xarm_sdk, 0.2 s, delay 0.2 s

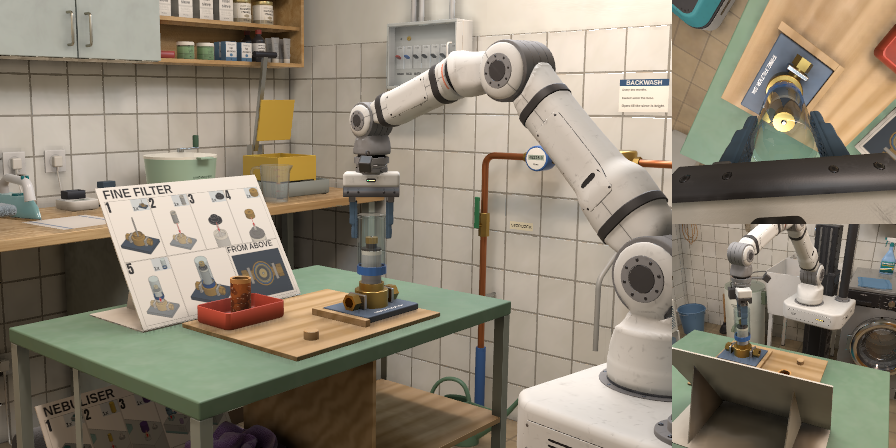R 700 1 175, 0 0 -100, 68 73 -1, 58. Camera -574 1091 441, 78 -61 -15, -62 -79 0
arm.set_servo_cartesian([699.6, 1.1, 175.3, -179.6, 0.0, 137.2])
arm.set_gripper_position(445)

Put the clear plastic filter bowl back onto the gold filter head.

arm.set_servo_cartesian([699.5, 0.8, 150.6, -179.7, 0.1, 137.2])
arm.set_gripper_position(370)
